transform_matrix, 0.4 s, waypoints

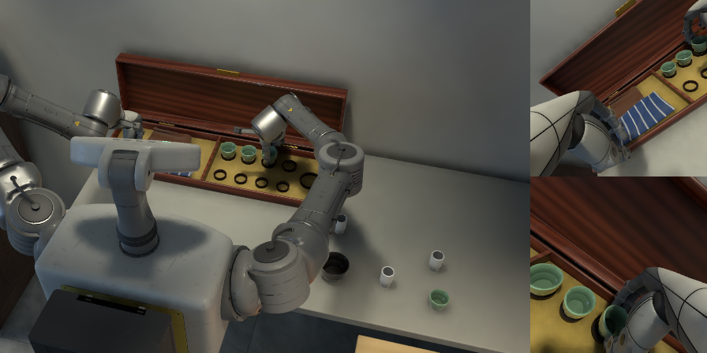R 801 -57 55, 0 0 -100, 100 1 0, 40, tips 14 21 134, 26 77 136, 8 77 135, -11 46 60. L 610 286 162, -9 0 -100, -100 -1 9, 9, tips 17 -38 135, 24 -63 135, 6 -63 136, -11 -64 132. Base. Camera -555 -356 1382, 68 16 -72, 24 -97 2
right matrix: -0.009 1.000 0.000 0.801 1.000 0.009 0.002 -0.057 0.002 0.000 -1.000 0.055; gripper: 0.040; thumb: 0.014 0.021 0.134; index: 0.026 0.077 0.136; middle: 0.008 0.077 0.135; ring: -0.011 0.046 0.060
left matrix: 0.007 -0.996 -0.090 0.610 -1.000 -0.007 -0.005 0.286 0.004 0.090 -0.996 0.162; gripper: 0.009; thumb: 0.017 -0.038 0.135; index: 0.024 -0.063 0.135; middle: 0.006 -0.063 0.136; ring: -0.011 -0.064 0.132
base: 0.000 0.000 0.000

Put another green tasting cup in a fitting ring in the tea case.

right matrix: -0.009 1.000 0.001 0.801 1.000 0.009 0.002 -0.057 0.002 0.001 -1.000 0.043; gripper: 0.025; thumb: 0.011 0.036 0.131; index: 0.025 0.070 0.134; middle: 0.007 0.071 0.133; ring: -0.011 0.046 0.061
left matrix: 0.007 -0.996 -0.090 0.610 -1.000 -0.007 -0.003 0.286 0.003 0.090 -0.996 0.162; thumb: 0.017 -0.039 0.135; ring: -0.012 -0.064 0.132
